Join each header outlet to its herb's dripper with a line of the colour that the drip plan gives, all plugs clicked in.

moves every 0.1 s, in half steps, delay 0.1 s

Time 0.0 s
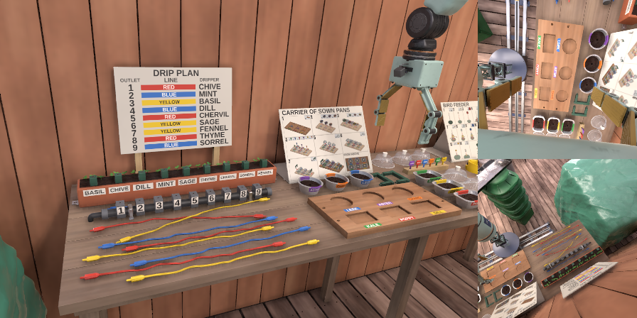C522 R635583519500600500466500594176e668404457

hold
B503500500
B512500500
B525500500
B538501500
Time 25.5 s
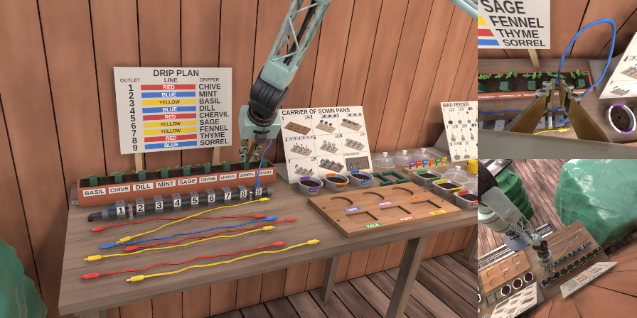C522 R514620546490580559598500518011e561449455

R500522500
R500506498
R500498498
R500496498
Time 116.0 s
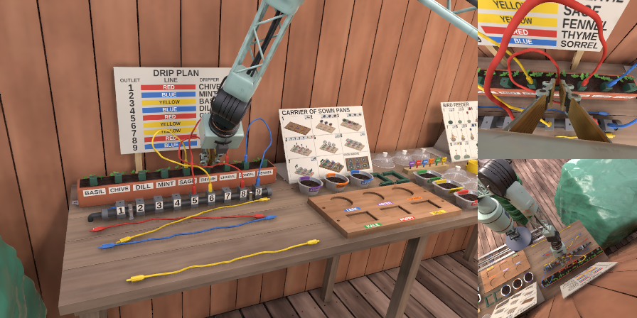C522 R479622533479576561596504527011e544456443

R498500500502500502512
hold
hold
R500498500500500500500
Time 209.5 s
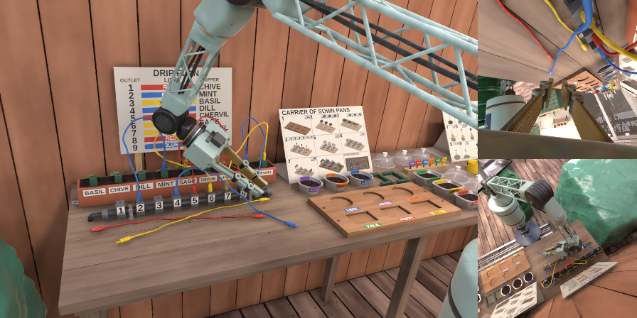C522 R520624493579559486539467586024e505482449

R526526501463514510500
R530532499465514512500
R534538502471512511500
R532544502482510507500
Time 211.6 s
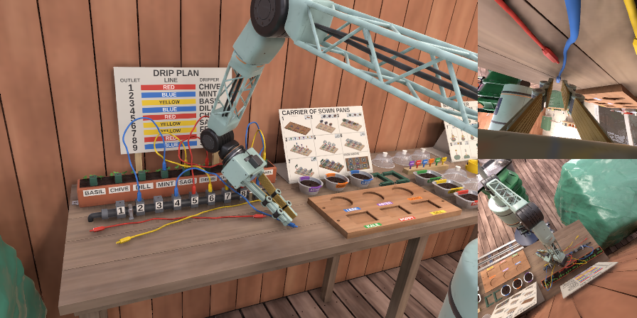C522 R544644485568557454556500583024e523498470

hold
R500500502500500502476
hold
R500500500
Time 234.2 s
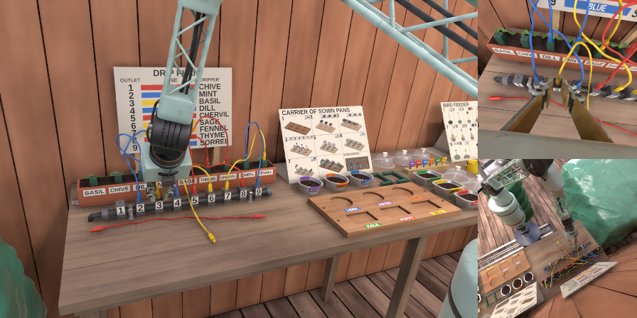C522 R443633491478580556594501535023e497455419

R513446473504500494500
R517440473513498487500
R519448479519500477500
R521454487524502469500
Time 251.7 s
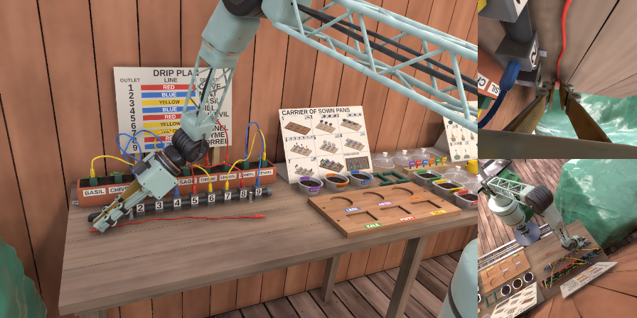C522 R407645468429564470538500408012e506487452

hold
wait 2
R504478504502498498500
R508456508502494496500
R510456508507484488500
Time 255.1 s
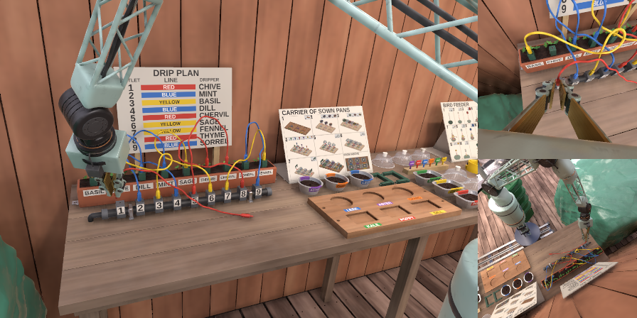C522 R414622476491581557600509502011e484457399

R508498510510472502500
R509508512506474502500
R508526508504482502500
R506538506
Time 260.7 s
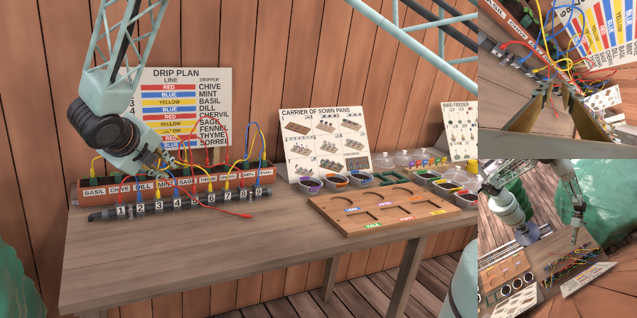C522 R451608484528562573553426542023e484455397

R541514514482504465500
R541514514480504467500
R537516512477504469500
R537514512475506473500
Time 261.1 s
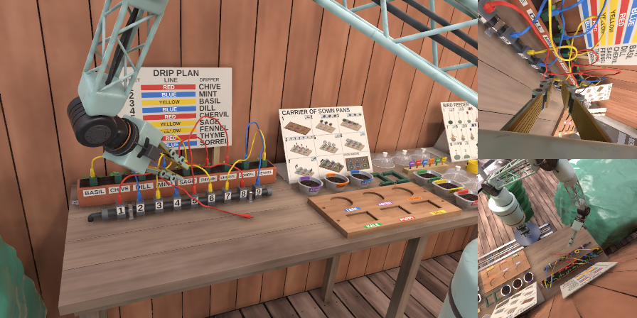C522 R460610487545562564534421551023e483462403

R540516510473506475500
R537516512471504477500
R538514510469504478500
R537516512467506480500
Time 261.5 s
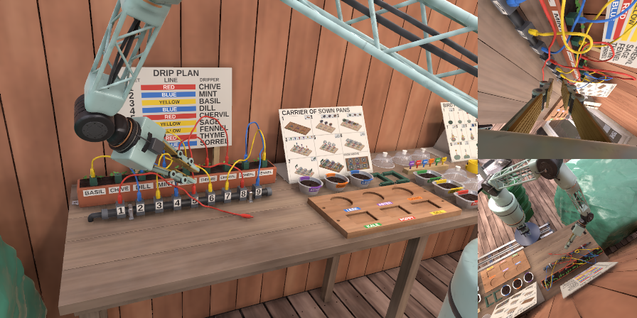C522 R468613489559563550521428566023e483468411

R535518512465506484500
R534518510465506486500
R534518510464504490500
R532520510462504492500
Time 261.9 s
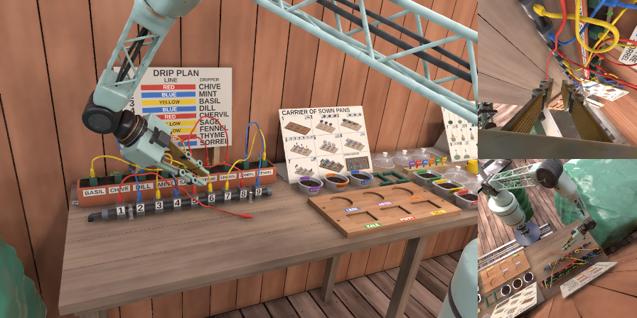C522 R475617491568566532516444581024e486475421

R534518510462504494500
R530520509462502496500
R528520507462502498500
R528524507462504500500
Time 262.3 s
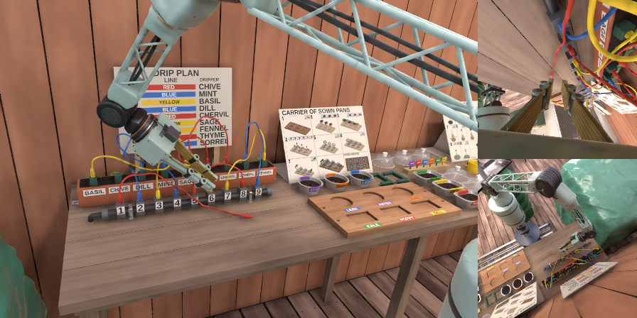C522 R481621493572568512515468593023e490482431

R534532510462504502500
R536538510464504504500
R536542510476504503500
R530540509488502501500
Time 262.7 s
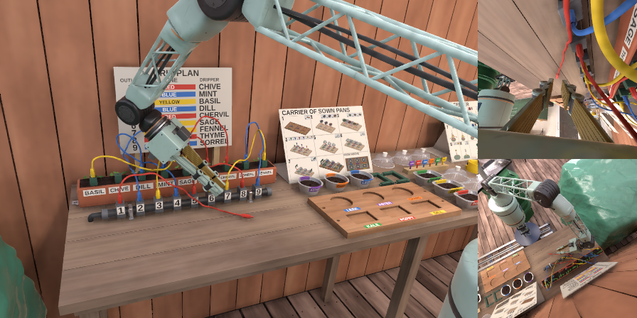C522 R488627495571570492517495598023e495491443

R516526503496502500500
R506510502
hold
R500500500
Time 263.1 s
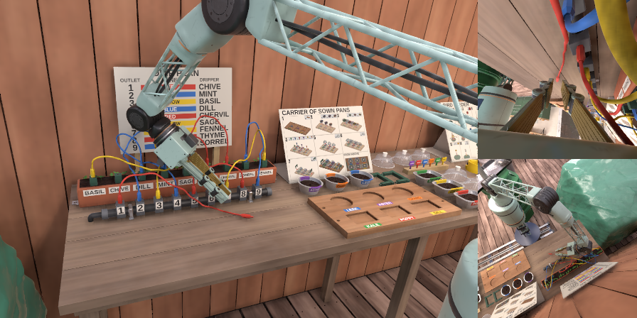C522 R492632496571569486519501598023e497496447

hold
hold
hold
R504500500
R522506495
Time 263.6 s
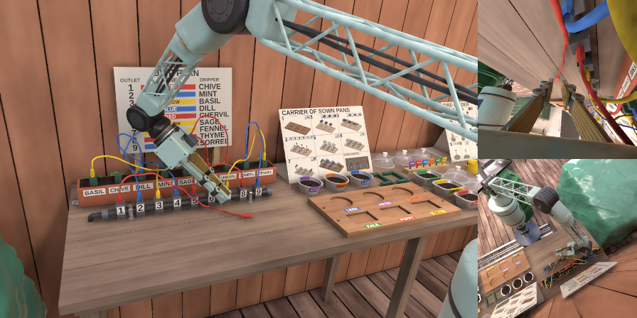C522 R492633496571569487518500598023e497496447

R542514492500502500500
R559522489500504500500
R563528489500504502500
R553534491500504502500
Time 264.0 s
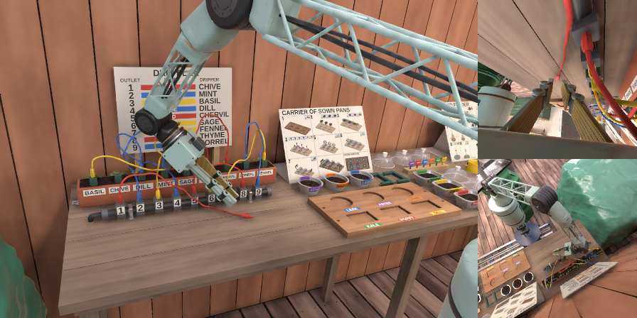C522 R500635495571569486519500598023e500493449

R536540494
R518538497
R508528498
R502514500
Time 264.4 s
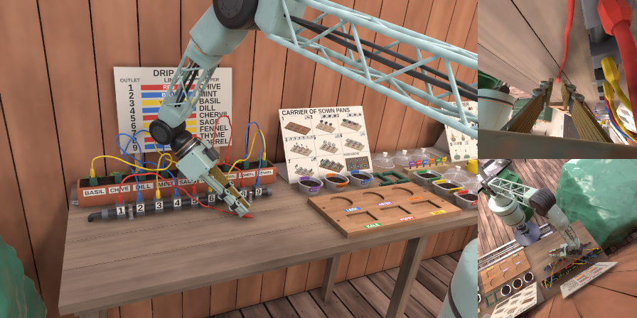C522 R508643493570570485521500598023e502494452

hold
hold
hold
hold
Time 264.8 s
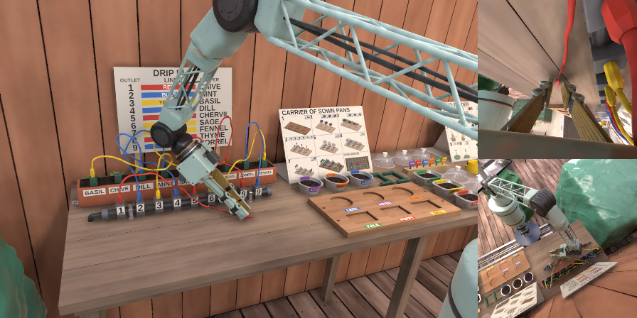C522 R508645493570570485521500598023e502495452

R500500500500500500476
hold
hold
hold
hold
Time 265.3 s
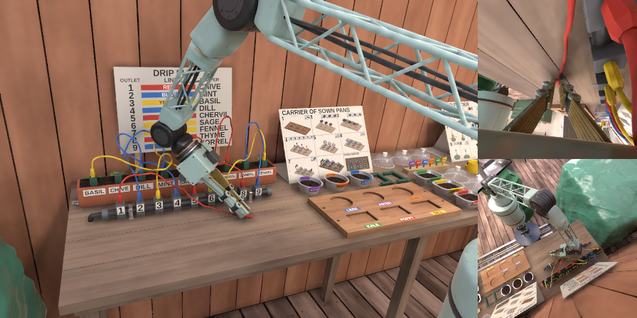C522 R508645493570570485521500598011e502495452

hold
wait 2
R490476500
R478450501504500500500
R460436498516498501500
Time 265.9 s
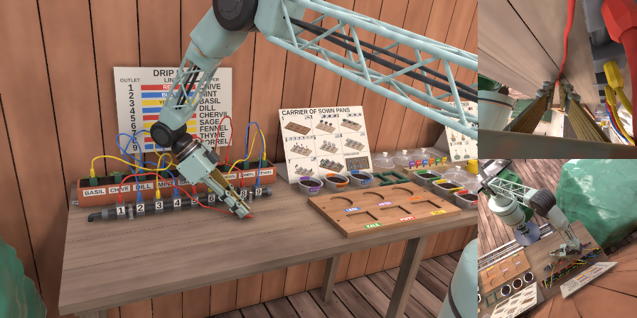C522 R508643493570570485521500598011e502494451

R450442496528494499500
R446456495536494498500
R450466496538494498500
R452476498540494500500
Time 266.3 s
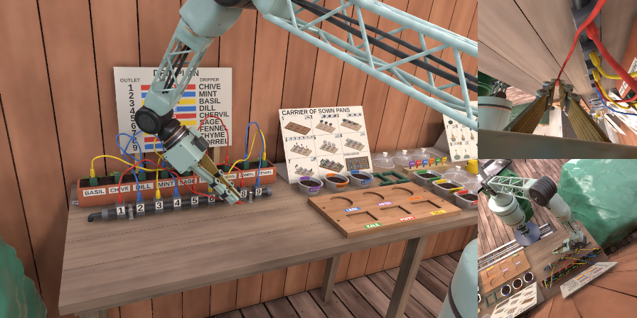C522 R498631493570572499519483597011e498482441

R450478496540494504500
R448480495540494508500
R448480493540494510500
R446480493537494514500
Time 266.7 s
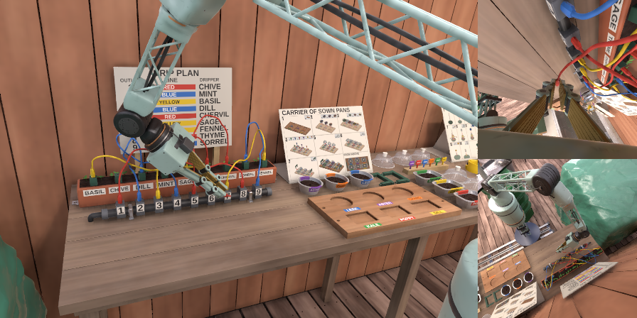C522 R488627492568570522517457588010e491476429

R444480493537494516500
R444480493535494520500
R442480493533494522500
R442478493531496526500
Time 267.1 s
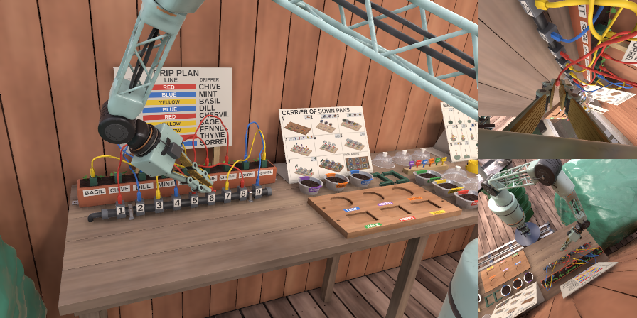C522 R477623491559569543520436574010e487470417

R440480493529496529500
R442480493527496531500
R440478493524496533500
R440480493520498535500
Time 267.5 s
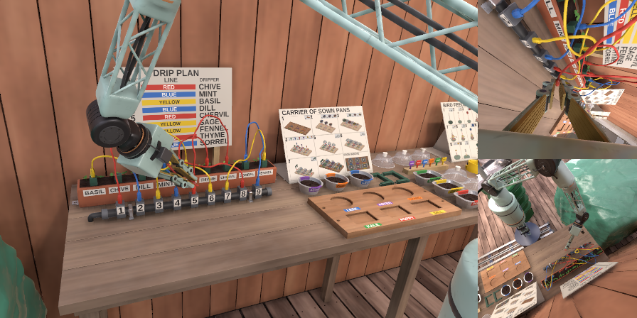C522 R464618489544568559532427560010e485463408

R440480493516500535500
R440478493514500537500
R440478493512498539500
R440478493510500541500
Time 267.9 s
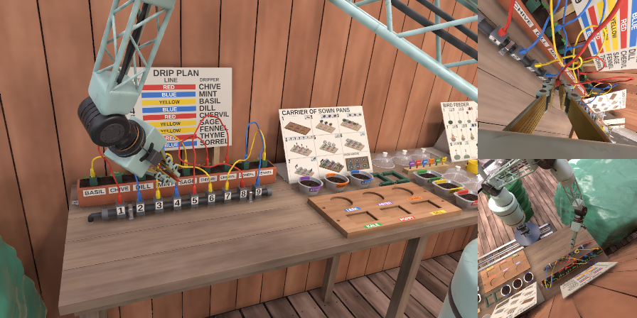C522 R451614487527568568551430550010e486457402

R440480493508500540500
R438482495504500540500
R438482495502502542500
R438482499498502542500
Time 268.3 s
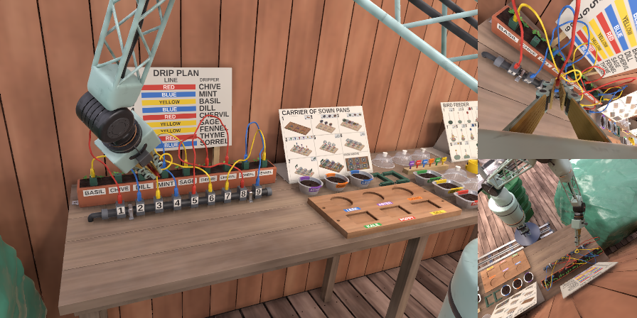C522 R439610486508568572569444545010e488451399

R438488503496502540500
R437496509494504540500
R439504515494506542500
R445516525492508540500
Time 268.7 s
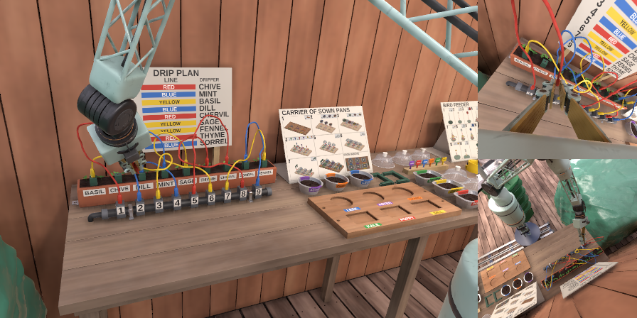C522 R425607486491570571584467543010e490449399

R448526538490508540500
R451530554490508536500
R455526566493506530500
R465516566497502518500
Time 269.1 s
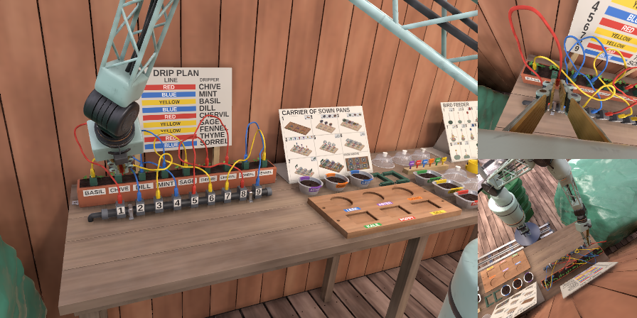C522 R414612493479570568593493536010e489454405

R475508559500500508500
R486500535
hold
R502498504502498502500
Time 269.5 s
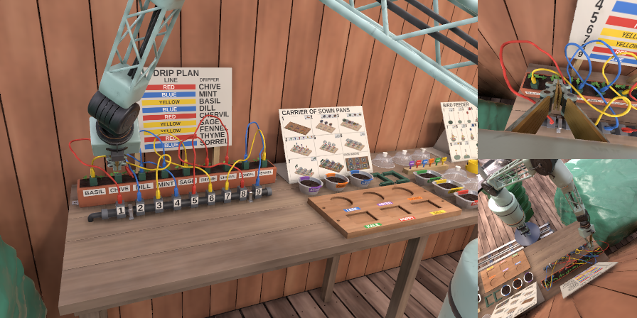C522 R408615504476570567594500534000e489460412

hold
R500502502
hold
R500500500
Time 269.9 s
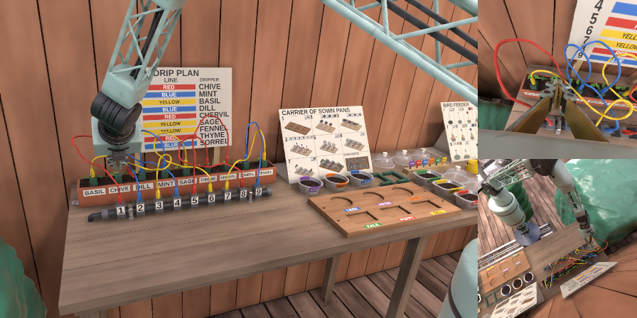C522 R409614504474570567594501535000e490460412

hold
hold
hold
hold
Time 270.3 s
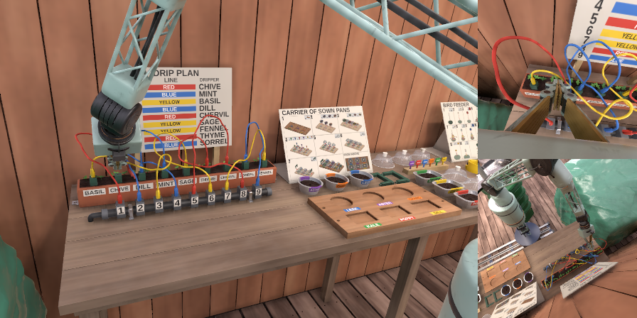C522 R409614504474569567594501535000e490460412

hold
hold
R500500500500500500524
hold
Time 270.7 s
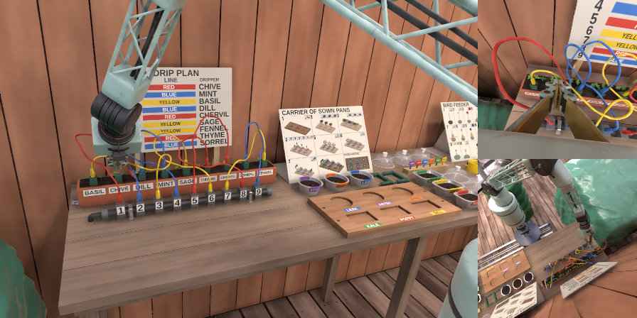C522 R409614504474569567594501535000e490460412

hold
hold
hold
hold
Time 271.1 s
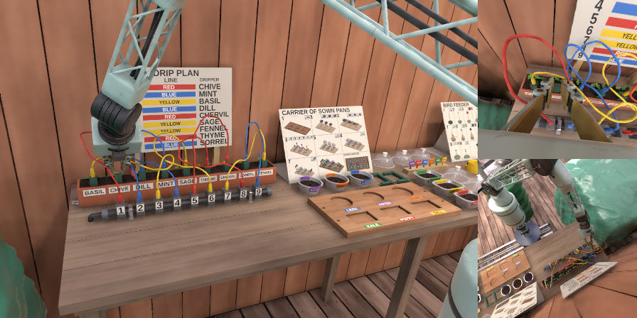C522 R408614504474569567594501535024e490460412

R502496496
R507480482
R514462465
R521448447498498498500
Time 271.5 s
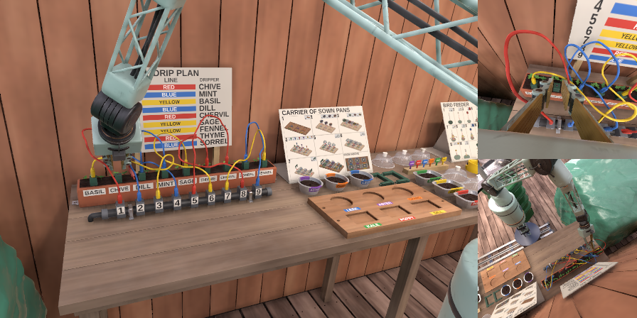C522 R409613503474569567594501535024e490458411

R525446433498496496500
R532454419496494494500
R535462408496494492500
R535466406494494492500
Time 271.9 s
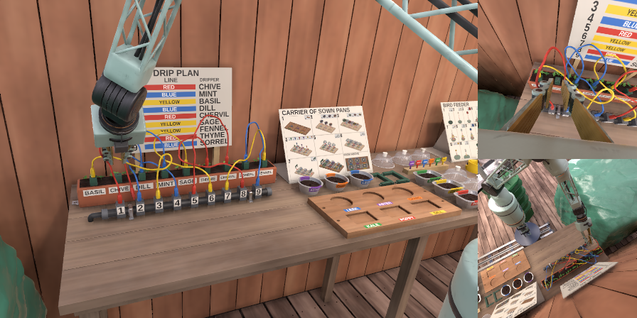C522 R414602489472570566592500539024e495445403

R535468404494492490500
R537468406494492490500
R537468408494492492500
R534472414496492492500
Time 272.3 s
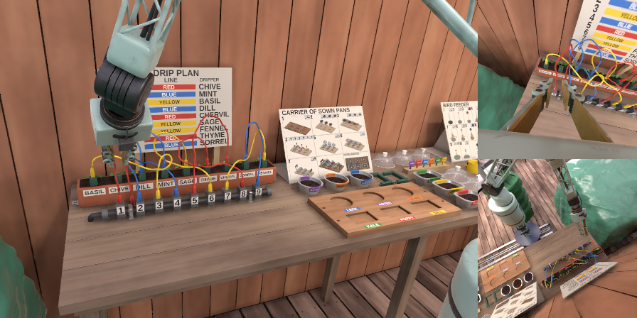C522 R421595469471573562589497545024e500432391

R530476423496494492500
R523480437496496494500
R518484455496496496500
R511492477
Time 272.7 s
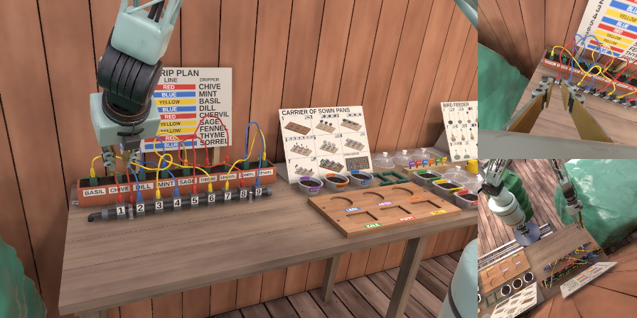C522 R427589453470574560586494550024e506423382

hold
hold
hold
R517496513
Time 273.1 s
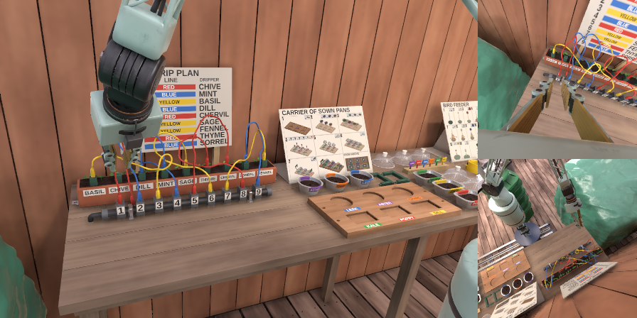C522 R429588450471575559586494551024e507421380

R535492530500502500500
R550486542500508500500
R556484549500516502500
R561484553500526504500
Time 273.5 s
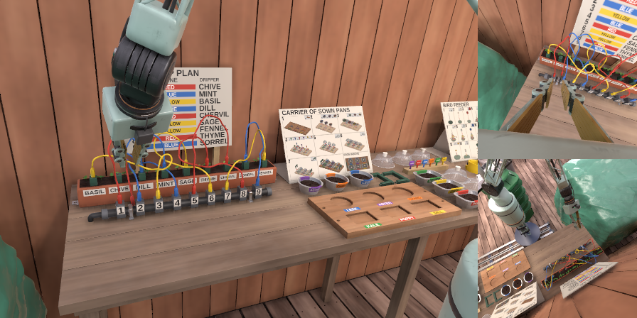C522 R435587455472575559587494549024e510419383

R563482555502532506500
R562482551502532506500
R556484547502530504500
R546488540502526502500
